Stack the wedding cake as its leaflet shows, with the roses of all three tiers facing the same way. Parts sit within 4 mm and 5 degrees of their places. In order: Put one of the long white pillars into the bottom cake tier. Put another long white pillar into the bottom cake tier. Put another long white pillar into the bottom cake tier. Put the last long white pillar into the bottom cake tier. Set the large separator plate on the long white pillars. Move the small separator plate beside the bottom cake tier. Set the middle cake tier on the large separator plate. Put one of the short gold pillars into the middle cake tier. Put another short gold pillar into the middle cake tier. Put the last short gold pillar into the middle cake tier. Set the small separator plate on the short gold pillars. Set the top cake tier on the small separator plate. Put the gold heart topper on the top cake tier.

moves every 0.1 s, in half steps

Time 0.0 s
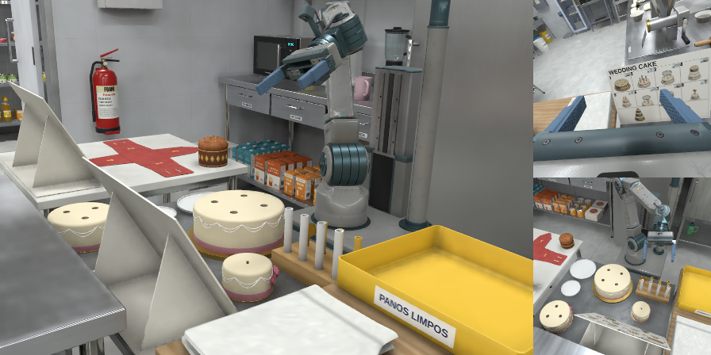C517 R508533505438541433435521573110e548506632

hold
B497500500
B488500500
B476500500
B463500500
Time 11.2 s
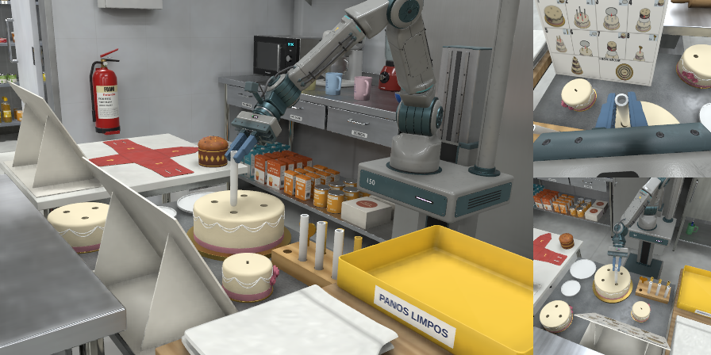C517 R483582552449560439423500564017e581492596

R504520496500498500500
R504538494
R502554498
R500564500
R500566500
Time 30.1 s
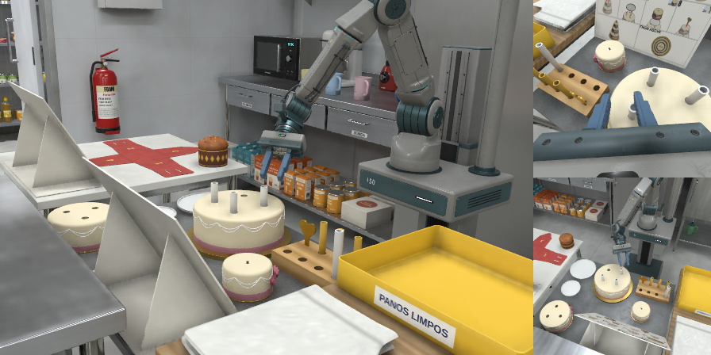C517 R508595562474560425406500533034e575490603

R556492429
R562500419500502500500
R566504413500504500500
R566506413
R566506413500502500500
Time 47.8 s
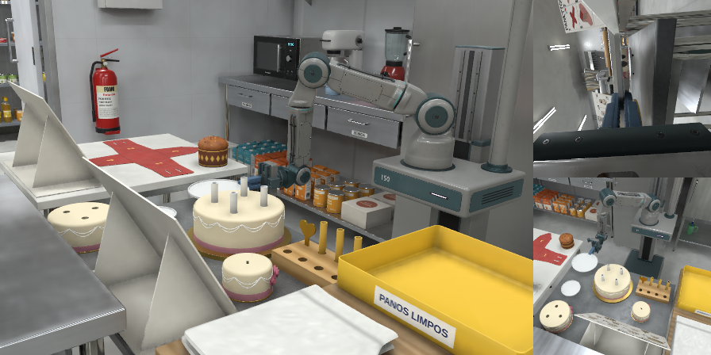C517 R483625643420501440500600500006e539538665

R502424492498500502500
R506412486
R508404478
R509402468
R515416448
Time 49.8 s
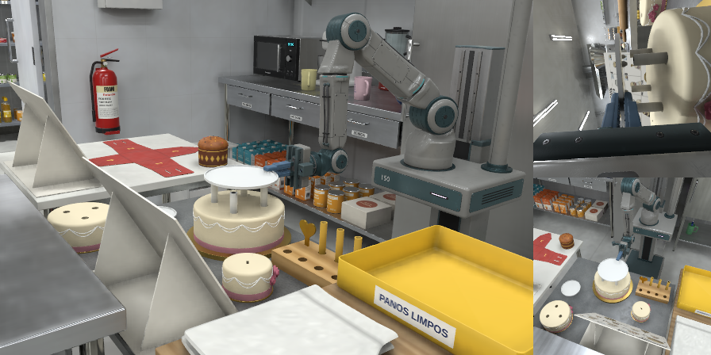C517 R503597579420499440499600499006e556510628

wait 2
R500500500
hold
R496508500500502500500
R492516502502502500500
R494522502
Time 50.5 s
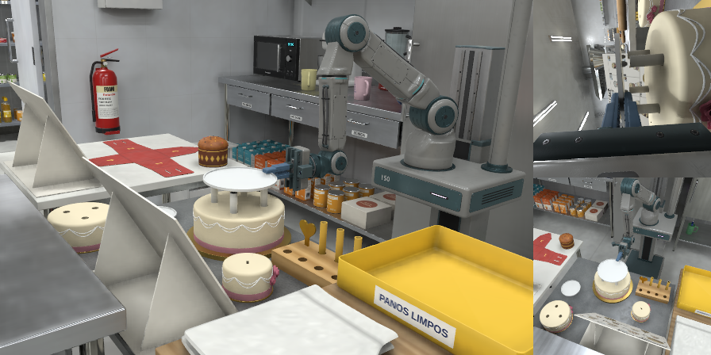C517 R502598579420500441500600500006e555512628

R498518502500500500500
R500510500
R500504500500500500520
hold
hold
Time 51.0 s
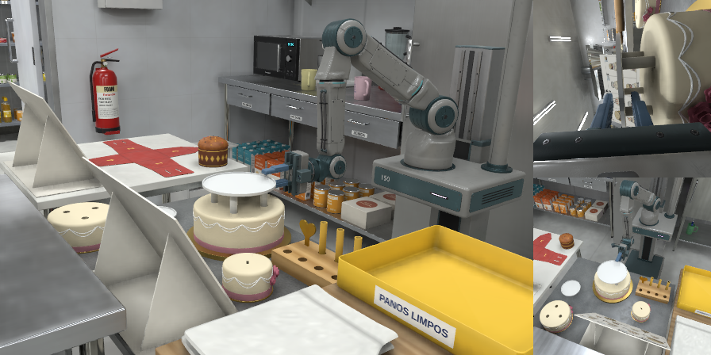C517 R502601579420500441500600500026e554514627

hold
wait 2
R510500506
R522500516
R539500529
R547500537
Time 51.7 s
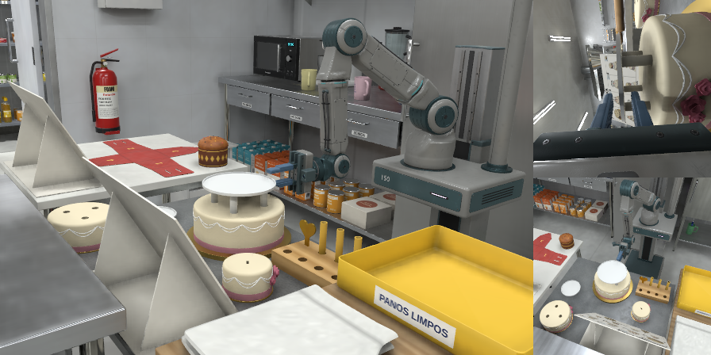C517 R506601583420500441500600501026e554513628

R541500535502500500500
R523500530506502500500
R499506530516504504500
R479512538528508507496e506490506
R461522555544510509500e510484504
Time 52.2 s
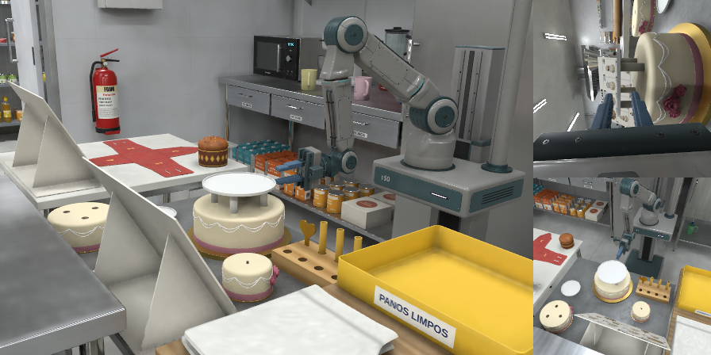C517 R510603592418505443498599512024e555512629

R451528569556512509500e514482500
R446532575564512507500e516482494
R444532579566510505500e516486492
R446534581566508503500e512490490
R446536583566506501500e508496488
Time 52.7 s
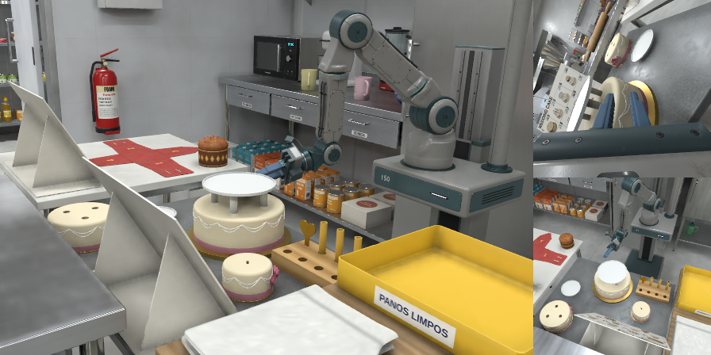C517 R496611611412527460494577563022e558508628

R446536583568502497500e506500486
R444536583568498493500e502504486
R444536583566496491500
R446538585564494487500
R450534579558490485500
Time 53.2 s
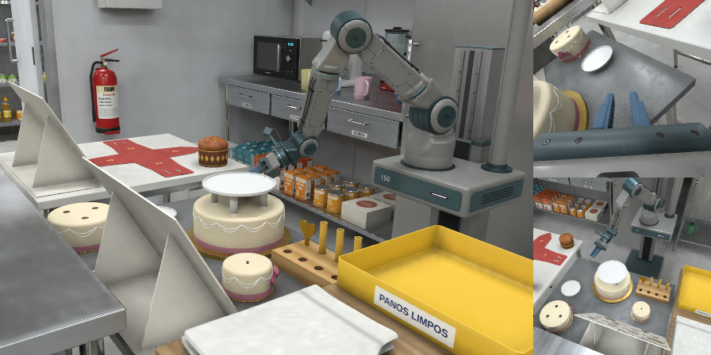C517 R481621633416550481494528596022e558510624

R455528569550490485500
R469522551536492489500
R483514530522494492500
R492506514510498496500
hold
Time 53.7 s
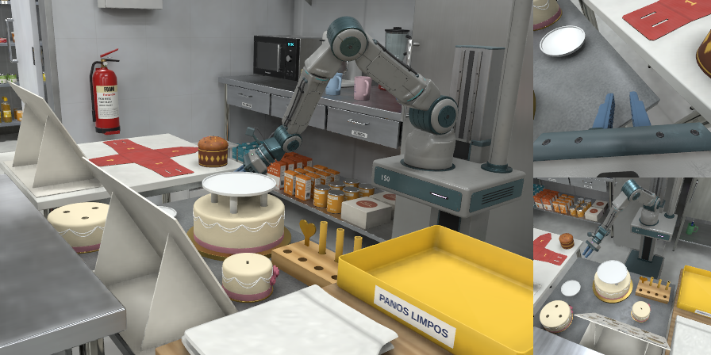C517 R473626645421561491489500599022e555514623

R500500500
hold
B501500500
B508500500
B520500500
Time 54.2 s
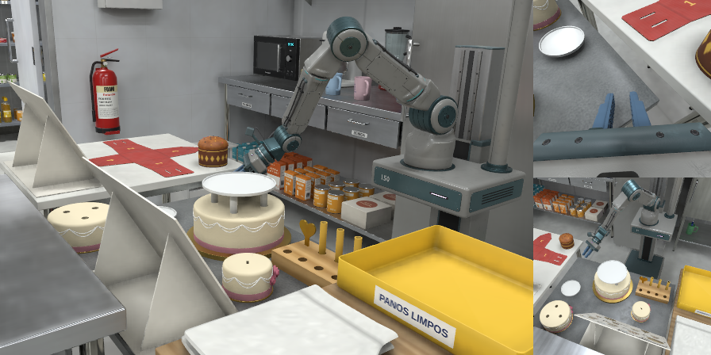C517 R473626644421561491489500599022e554514622

B535500500
B548500500
B557500500
B562500500
B562500500
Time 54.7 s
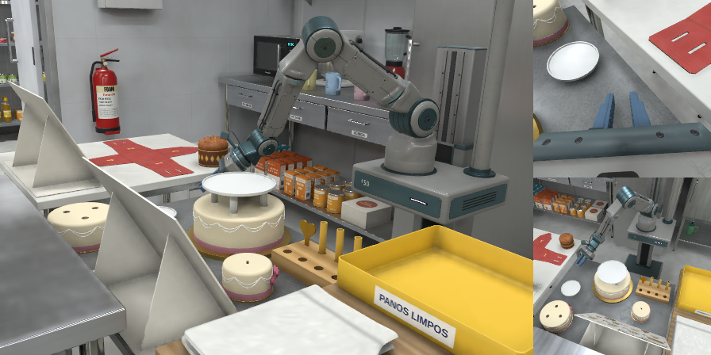C517 R452626629421561491489500599022e534514607

B558500500
B551500500
B540500500
B526500500
hold
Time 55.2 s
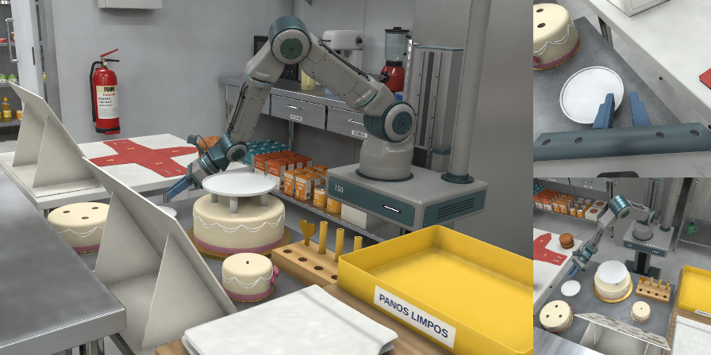C517 R433627615422561491489500599022e515514593

hold
hold
R490506500 B501500500
R476514499
R460522499
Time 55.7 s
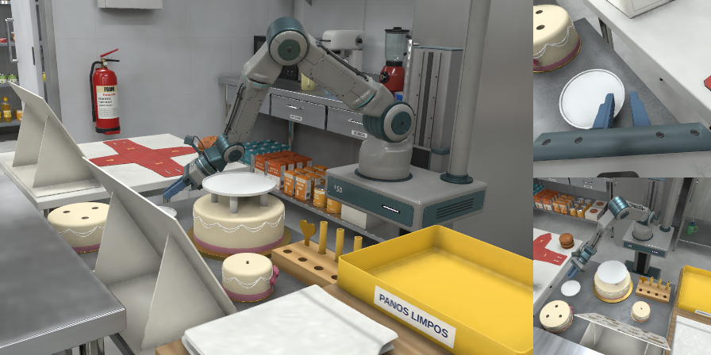C517 R430628615421561491489500599022e513516593

R456526501
R468528501
R484526500500500502500
R496516500
hold
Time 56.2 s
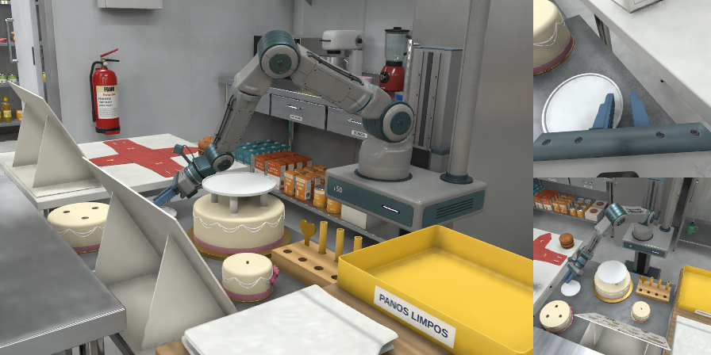C517 R423634615421561491489500599022e508524593

hold
R502500500500500500478
hold
hold
hold
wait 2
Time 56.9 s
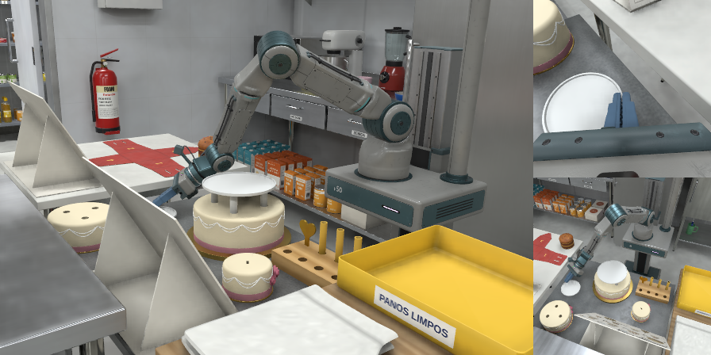C517 R423634615421561491489500599001e508524593

R500486498
R498476496500498500500
R498474478500488500500
R499484458500478500500
R499492440500470500500
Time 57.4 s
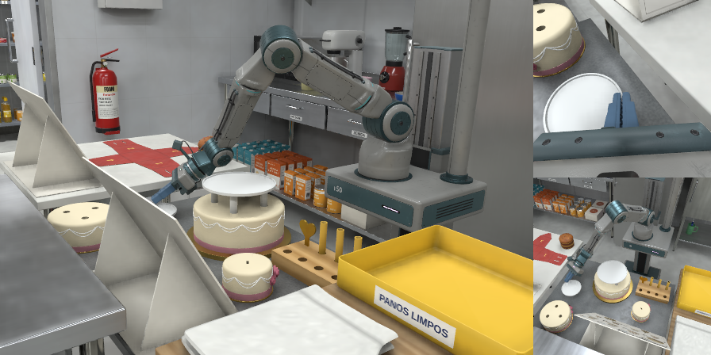C517 R423630610422561485481500598001e510520594

R498498430500464500500
R498500426500460498500e494498520
R498500424500460500500e492502520
R498498424498460500500
R500500424500460500500
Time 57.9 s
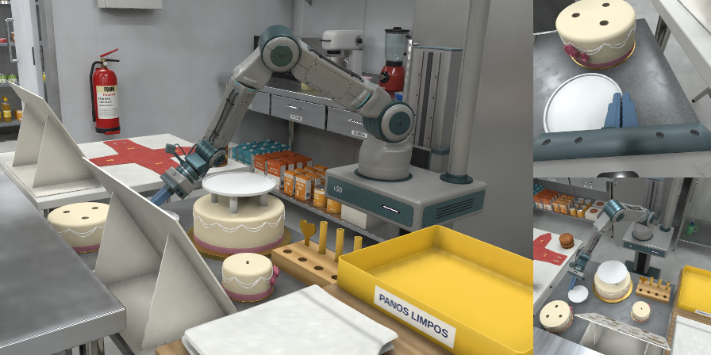C517 R423629591432561459449500586001e509520597

R500500426500460500500
R502500424500460500500
R500500426500462498500
R500500428500462498500
R503508442498468500500
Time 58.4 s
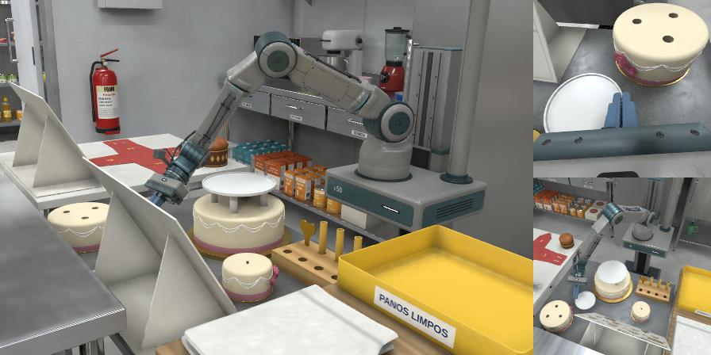C517 R423630571451561438422500563001e506525597

R503516458498476500500
R502520478
R500518490500496500500
R500512498
R500504502500500500519
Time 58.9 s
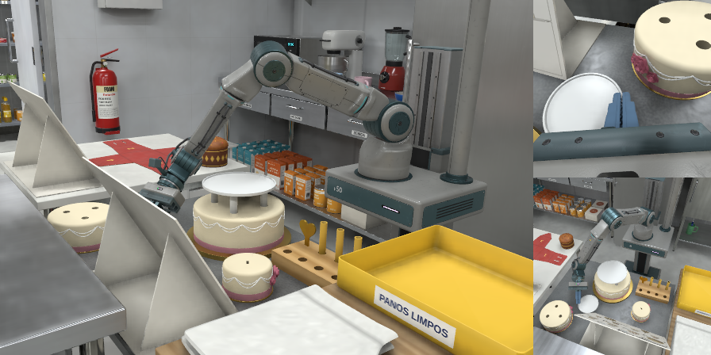C517 R424634565458561433416500554001e504530596

hold
hold
R500500500
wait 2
R502488502
R504472506498502498500
